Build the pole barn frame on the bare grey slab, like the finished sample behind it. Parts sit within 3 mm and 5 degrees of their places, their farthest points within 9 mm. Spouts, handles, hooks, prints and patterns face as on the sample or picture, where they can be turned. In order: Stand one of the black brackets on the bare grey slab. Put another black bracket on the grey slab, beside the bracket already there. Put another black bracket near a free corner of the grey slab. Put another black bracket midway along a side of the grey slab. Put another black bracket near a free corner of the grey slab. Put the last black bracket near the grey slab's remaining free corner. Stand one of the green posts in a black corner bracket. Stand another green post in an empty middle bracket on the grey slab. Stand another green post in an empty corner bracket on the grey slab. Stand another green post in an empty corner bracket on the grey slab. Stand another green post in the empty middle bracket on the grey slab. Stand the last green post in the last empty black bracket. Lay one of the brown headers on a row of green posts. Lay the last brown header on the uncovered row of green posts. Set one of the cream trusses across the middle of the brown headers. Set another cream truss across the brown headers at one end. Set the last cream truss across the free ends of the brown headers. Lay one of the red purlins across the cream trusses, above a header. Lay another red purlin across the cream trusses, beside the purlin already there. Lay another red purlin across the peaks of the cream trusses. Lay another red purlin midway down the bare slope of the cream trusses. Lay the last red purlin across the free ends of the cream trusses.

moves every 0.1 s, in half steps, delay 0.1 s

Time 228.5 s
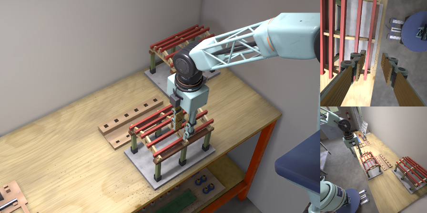C549 R527770465499600501560501420056e602619401

R520450472
R517474480
R511498488
R504512495
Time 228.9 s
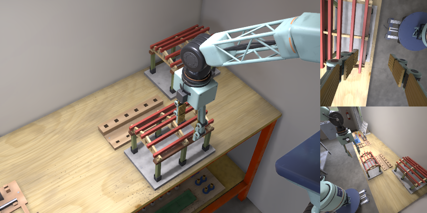C549 R531763460499600501560501420080e609617395

hold
R500502500
hold
hold
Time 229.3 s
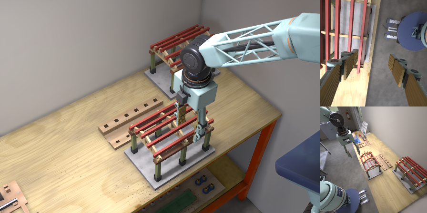C549 R531764460500600500560500420080e608617396

hold
hold
hold
hold
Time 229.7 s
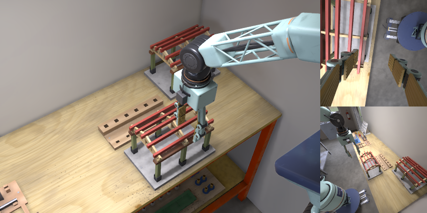C549 R531764460500600500560500420080e608617396

hold
hold
hold
hold
